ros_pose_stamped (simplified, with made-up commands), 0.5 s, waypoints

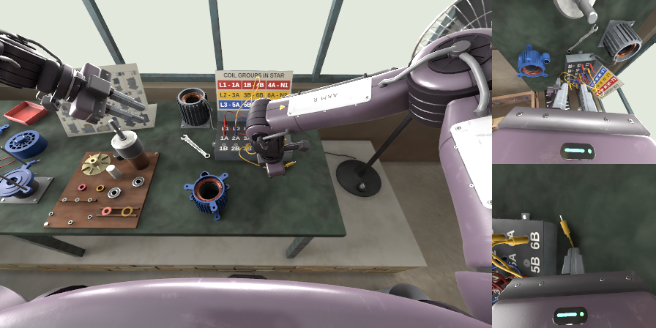R 518 -85 17, 25 -22 -94, -96 -18 -21, 0. L 512 284 250, 28 -61 -74, 95 9 28, 23. Base. Head 2 55. Camera 128 5 590, 57 2 -82, 4 -100 0
right_pose: {position: {x: 0.5176, y: -0.0847, z: 0.0174}, orientation: {x: 0.749, y: -0.640, z: 0.170, w: 0.005}}
right_gripper: {position: 0.0000}
left_pose: {position: {x: 0.5116, y: 0.2842, z: 0.2500}, orientation: {x: 0.662, y: 0.658, z: -0.123, w: 0.336}}
left_gripper: {position: 0.0232}
base: {forward: 0.0000, left: 0.0000, turn_left: 0.000}
head: {pan: 0.036, tilt: 0.953}

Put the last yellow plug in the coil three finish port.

right_pose: {position: {x: 0.4869, y: -0.0852, z: 0.0183}, orientation: {x: 0.785, y: -0.602, z: 0.145, w: 0.023}}
right_gripper: {position: 0.0230}
left_pose: {position: {x: 0.5113, y: 0.2843, z: 0.2501}, orientation: {x: 0.662, y: 0.658, z: -0.123, w: 0.336}}
head: {pan: 0.037, tilt: 0.953}
